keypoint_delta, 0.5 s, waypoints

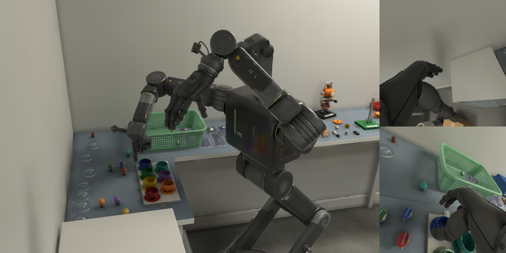R -234 874 1577, -11 99 10, 16 -8 98, 59, tips 15 10 124, 24 83 126, 6 83 126, -10 40 66, -21 39 59. L -6 436 990, 0 100 0, 84 0 54, 96, tips 15 12 123, 21 -106 124, 4 -106 125, -13 -107 122, -28 -104 102. Base. Camera 952, 0 42 91, 100 0 0

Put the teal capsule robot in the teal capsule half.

R474501535460496530549502495t500500500i500500500m500500500r500500500l500500499 L500500500500500500500500500 B500500500
